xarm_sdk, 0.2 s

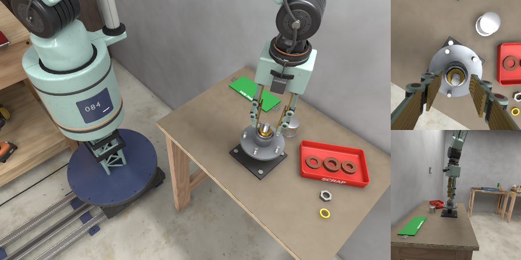R 675 314 172, 0 0 -100, 89 46 0, 57. Base. Camera 947 -194 805, -48 40 -78, 65 76 0
arm.set_servo_cartesian([674.9, 313.9, 172.2, 179.8, 0.1, 117.2])
arm.set_gripper_position(273)
base.move(0.0, 0.0, 0.0)

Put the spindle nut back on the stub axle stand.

arm.set_servo_cartesian([690.0, 316.1, 205.2, 179.9, 0.1, 117.4])
arm.set_gripper_position(283)
base.move(0.0, -0.2, 0.0)
